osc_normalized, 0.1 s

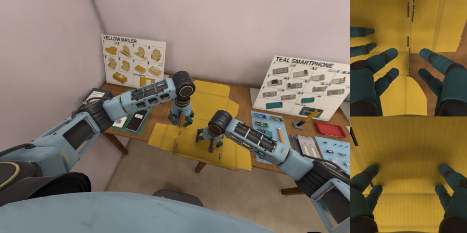R 435 -88 16, 13 0 -99, 4 100 0, 90, tips 18 -53 131, 19 53 131, -19 53 131, -19 -53 131. L 456 63 120, -1 0 -100, 4 100 0, 32, tips 18 24 131, 19 -24 131, -19 -24 131, -19 24 131. Base. Head 12 55. Camera 129 24 629, 56 11 -82, 21 -98 0

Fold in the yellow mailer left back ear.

[0.000, 0.000, 0.000, 0.000, 0.000, 0.000, -0.70, 0.000, 0.000, 0.000, 0.000, 0.000, 0.000, 0.000, 0.000, 0.000, 0.000, 0.000, 0.000, 0.013, -0.004, -0.056, 0.000, 0.000, 0.000, 0.42, 0.000, 0.000, 0.000, 0.000, 0.000, 0.000, 0.000, 0.000, 0.000, 0.000, 0.000, 0.000, 0.000, 0.000, 0.000, 0.000, 0.000]
